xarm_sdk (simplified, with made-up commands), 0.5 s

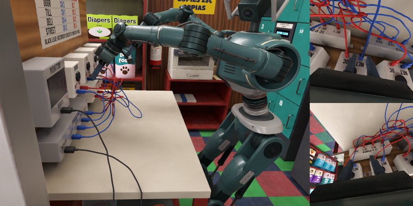R 572 -186 248, 57 -1 -82, 2 100 1, 50. L 691 64 211, 57 -1 -82, 2 100 0, 29. Base. Camera 517 938 456, -8 -92 -38, -100 7 4
right.set_servo_cartesian([572.3, -186.4, 248.3, 179.6, 34.9, 178.8])
right.set_gripper_position(384)
left.set_servo_cartesian([691.1, 64.0, 211.5, -180.0, 35.0, 179.1])
left.set_gripper_position(222)
base.move(0.0, 0.0, 0.0)

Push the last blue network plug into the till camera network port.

right.set_servo_cartesian([572.2, -186.3, 248.4, 179.6, 34.9, 178.8])
left.set_servo_cartesian([619.1, 66.9, 241.9, -179.6, 34.7, 179.3])
left.set_gripper_position(375)
